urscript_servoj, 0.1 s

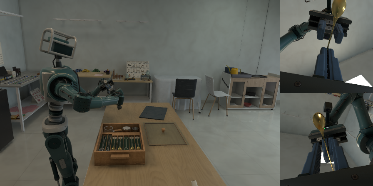R joints 81 75 -94 116 2 50 -133, 379 -134 1210, -2 100 1, -87 -1 -50, 22. L joints 37 16 -40 119 -93 46 120, 363 -111 1238, -1 -100 4, 86 1 50, 1. Torso joints 502. Base. Camera 93 -1541 1577, 33 91 -25, 94 -33 2
servoj([1.4223, 1.3100, -1.6323, 2.0222, 0.0268, 0.8790, -2.3153]) # right
rq_move(204) # right
servoj([0.6473, 0.2751, -0.7042, 2.0756, -1.6220, 0.7975, 2.1024]) # left
rq_move(252) # left
set_torso([0.502])
set_base([0.000, 0.000, 0.0000])

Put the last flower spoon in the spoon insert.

servoj([1.4181, 1.2925, -1.6276, 2.0342, 0.0264, 0.8479, -2.3148]) # right
servoj([0.6471, 0.2753, -0.7039, 2.0753, -1.6212, 0.7975, 2.1019]) # left
rq_move(254) # left
